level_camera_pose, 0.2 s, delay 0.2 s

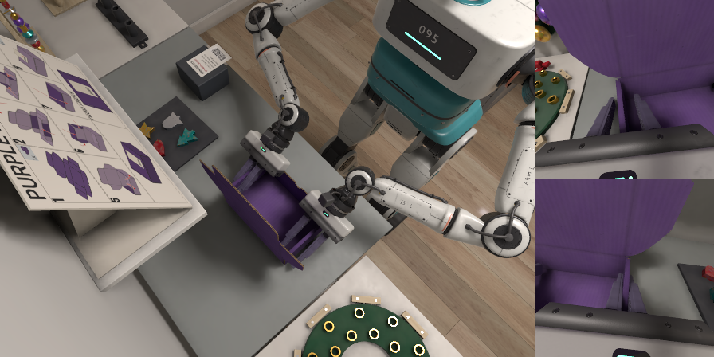R -97 937 383, -62 56 -56, -67 0 74, 10. L 50 941 219, -61 61 -51, -65 -1 76, 44. Base. Camera 1767, 0 91 41, 100 0 0
R476734346438556444433500574010 L512735305439561449435499576044 B500500500

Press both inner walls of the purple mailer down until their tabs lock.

R476738346436551443433500574008 L512735304440562449435500576044
